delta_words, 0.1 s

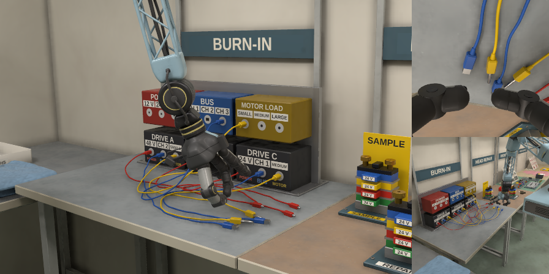R 37 408 1239, 39 92 -1, 30 -12 95, 22, tips 0 -24 158, 30 125 157, 0 22 160, -30 123 159. Camera 1330, -1 20 98, 100 3 0

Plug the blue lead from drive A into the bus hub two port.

R left 1 down 23 near 6 cw 1 close 1t500500500i500500500m500501500r500503497
